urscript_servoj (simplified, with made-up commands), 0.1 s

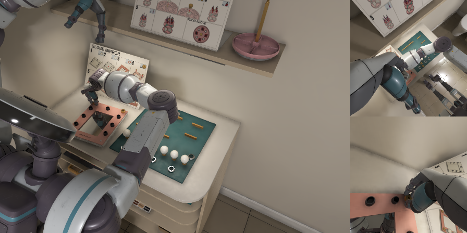R joints 124 0 -100 80 81 -45 21, 711 358 47, 0 0 -100, 43 90 0, 12, tips 18 42 152, 34 74 154, 8 76 154. L joints 163 39 -88 82 132 -115 45, 574 154 588, -67 0 -74, -71 27 65, 119, tips 21 14 152, 30 -130 154, 6 -130 154. Torso joints 352. Base. Camera -89 -512 1017, 65 28 -70, 42 -91 3
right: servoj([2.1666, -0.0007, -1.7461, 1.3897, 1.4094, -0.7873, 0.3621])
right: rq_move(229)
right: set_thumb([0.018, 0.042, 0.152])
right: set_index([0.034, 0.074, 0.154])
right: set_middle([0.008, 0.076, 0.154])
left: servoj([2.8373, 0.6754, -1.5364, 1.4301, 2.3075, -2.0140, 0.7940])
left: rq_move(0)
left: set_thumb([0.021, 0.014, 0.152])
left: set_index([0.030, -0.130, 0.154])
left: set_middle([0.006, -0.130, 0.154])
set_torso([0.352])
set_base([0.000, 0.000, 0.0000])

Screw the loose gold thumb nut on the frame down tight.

right: servoj([2.1651, -0.0017, -1.7459, 1.3869, 1.4091, -0.7872, 0.3605])
right: rq_move(255)
right: set_thumb([0.032, 0.072, 0.140])
right: set_index([0.030, 0.059, 0.148])
right: set_middle([0.007, 0.061, 0.148])
left: servoj([2.8367, 0.6754, -1.5366, 1.4293, 2.3070, -2.0141, 0.7930])
set_base([0.000, 0.000, -0.0003])
